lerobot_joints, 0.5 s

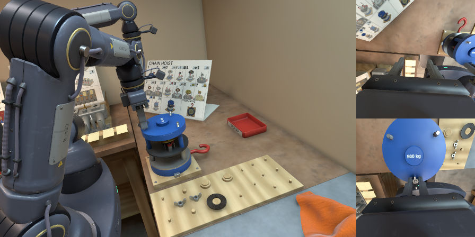R joints -35 34 26 94 -25 75 67, 322 87 206, 0 0 -100, 4 -100 0, 15. L joints -4 0 -8 87 -20 92 -5, 372 347 312, 0 0 -100, 0 -100 0, 62. Torso joints 458. Base. Camera 300 -563 525, 19 87 -45, 95 -28 -16
{"right_j1.pos": -34.9, "right_j2.pos": 33.6, "right_j3.pos": 25.5, "right_j4.pos": 93.8, "right_j5.pos": -25.1, "right_j6.pos": 74.7, "right_j7.pos": 67.2, "right_grip.pos": 13, "left_j1.pos": -3.9, "left_j2.pos": 0.0, "left_j3.pos": -8.1, "left_j4.pos": 86.7, "left_j5.pos": -20.1, "left_j6.pos": 91.7, "left_j7.pos": -5.1, "left_grip.pos": 57, "t1.pos": 458.2, "forward.pos": 0.0, "left.pos": 0.0, "turn_left.pos": 0.0}

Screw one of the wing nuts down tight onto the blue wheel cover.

{"right_j1.pos": -34.9, "right_j2.pos": 33.6, "right_j3.pos": 25.5, "right_j4.pos": 93.8, "right_j5.pos": -25.1, "right_j6.pos": 74.8, "right_j7.pos": 67.2, "right_grip.pos": 27, "left_j1.pos": -3.9, "left_j2.pos": 0.0, "left_j3.pos": -8.1, "left_j4.pos": 86.7, "left_j5.pos": -20.1, "left_j6.pos": 91.7, "left_j7.pos": -5.1, "left_grip.pos": 57, "t1.pos": 458.2, "forward.pos": 0.1, "left.pos": 0.1, "turn_left.pos": 0.0}
